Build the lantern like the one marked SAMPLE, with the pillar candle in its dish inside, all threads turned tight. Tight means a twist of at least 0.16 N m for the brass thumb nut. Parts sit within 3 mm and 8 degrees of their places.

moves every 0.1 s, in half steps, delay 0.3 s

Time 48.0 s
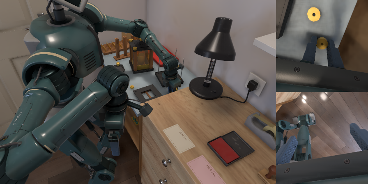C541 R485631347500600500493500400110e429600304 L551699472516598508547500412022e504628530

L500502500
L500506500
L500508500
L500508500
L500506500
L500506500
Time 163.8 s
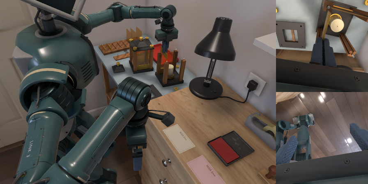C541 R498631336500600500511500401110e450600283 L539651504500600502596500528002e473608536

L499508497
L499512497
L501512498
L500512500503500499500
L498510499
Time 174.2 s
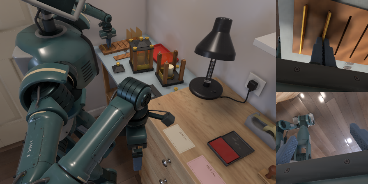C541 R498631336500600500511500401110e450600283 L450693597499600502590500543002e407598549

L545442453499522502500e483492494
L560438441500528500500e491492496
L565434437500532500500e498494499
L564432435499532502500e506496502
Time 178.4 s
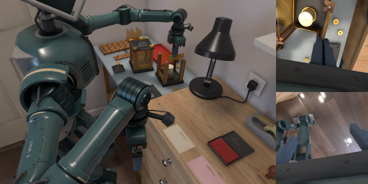C541 R498631336500600500511500401110e451600283 L552653497501600503528502404002e484609527

L500508500
L500508500
L500508500
L500506500
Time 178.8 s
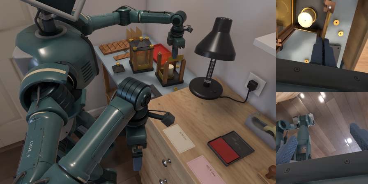C541 R498631336500600500511500401110e451600283 L552655496501600503528502404002e483610527

L500504500
hold
hold
L500510500
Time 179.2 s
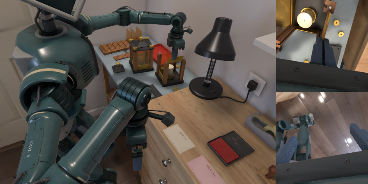C541 R498631336500600500511500401110e451600283 L552657496501600502528502404002e483610527

L500526500
L500550500
L500568500
L500576500
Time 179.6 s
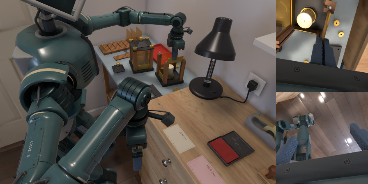C541 R498631336500600500511500401110e451600283 L552658496501600502528502404002e483611527

L500578500501500498500
L498578499e496526495
L498578499e497526493
L500566500e498524492
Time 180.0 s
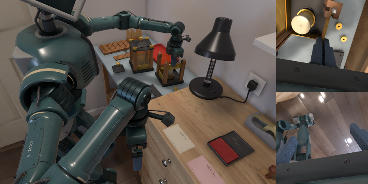C541 R498631336500600500511500401110e451600283 L552672497501600503528502404002e483618526

L500554500e498524492
L500536500e500516493
L500524500e501510496
L500512500e501502498
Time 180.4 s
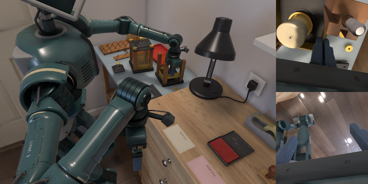C541 R498631336500600500511500401110e450600283 L552688497501600503527502404002e482623524

hold
hold
hold
L500498500500500500511
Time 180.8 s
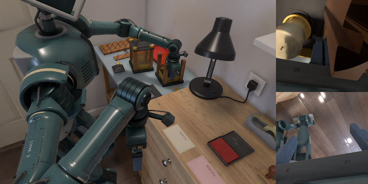C541 R498631336500600500511500401110e450600283 L552692496501600503527502404002e482624523

hold
hold
hold
hold
hold
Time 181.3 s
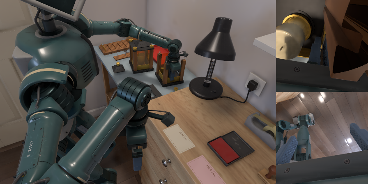C541 R498631336500600500511500401110e451600283 L552692496501600503527502404011e482624523

hold
hold
hold
hold
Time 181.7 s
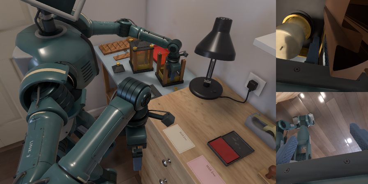C541 R498631336500600500511500401110e451600283 L552692496501600503527502404013e482624523

L500488500
L500470500
L502440501
L499416502500498500500
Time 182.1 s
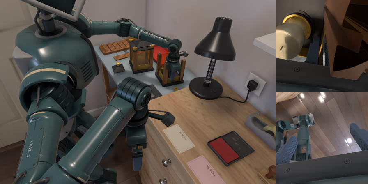C541 R498631336500600500511500401110e451600283 L552692496501600503527502404013e482624523

L494400513500494500500
L487398527500486500509
L480408549500474500500
L471422567499466502500e464462541
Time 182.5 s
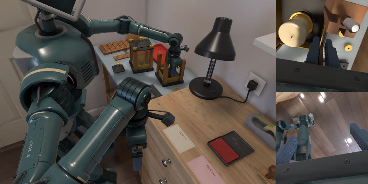C541 R498631336500600500511500401110e451600283 L551678497502600503528502404013e482618527

L465436580499460502500
L460446586500456500500
L459462592500450500500
L455476597500448500500
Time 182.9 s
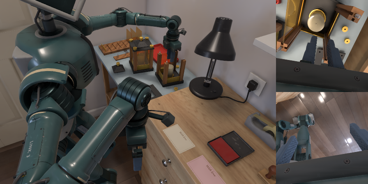C541 R498631336500600500511500401110e450600283 L546660508501600503547502412022e474610535

L456490600500448500500
L455498602500446500500
L456500600500446500500
L453500601500446500500
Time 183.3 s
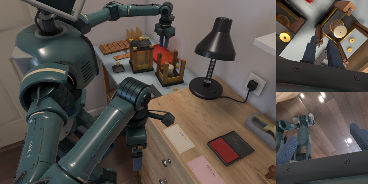C541 R498631336500600500511500401110e450600283 L537653527501600503575501434022e462608543

L454502599500448500500e452490519
L456504600500448500500e457488515
L456510600500448500500e463490512
L454520599500448500500
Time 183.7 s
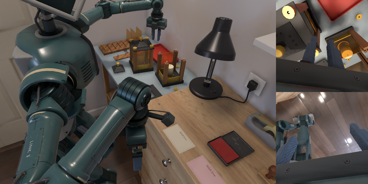C541 R498631336500600500511500401110e450600283 L527653548500600503595501468022e451607547

L455532597500448500500
L459540592500450500500
L462542587501454498500
L466540578501460498500
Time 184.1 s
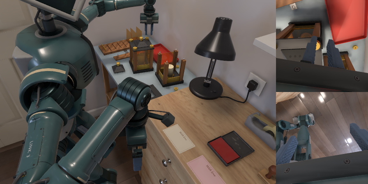C541 R498631336500600500511500401110e450600283 L518656569500600502600500505022e445606549

L473530559500470500500
L484518535500480500500
L495508516
hold
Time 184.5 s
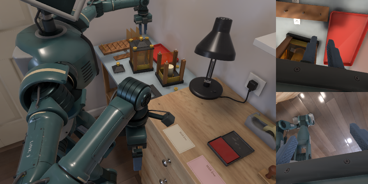C541 R498631336500600500511500401110e450600283 L510664586500600502593500536022e444608549

L500500500
L500500500500500500500
hold
hold
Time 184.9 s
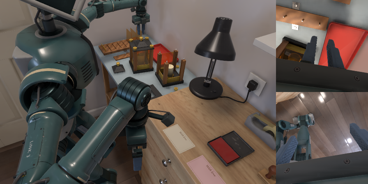C541 R498631336500600500511500401110e451600283 L508666589500600502591499542022e444608549

hold
B500504500
B500510500
B501518500
B501524500
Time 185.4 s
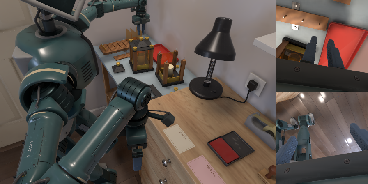C541 R498631336500600500511500401110e450600283 L508665590500600502591499542022e444608550

B501529500
B501533500
B501535500
B501535500
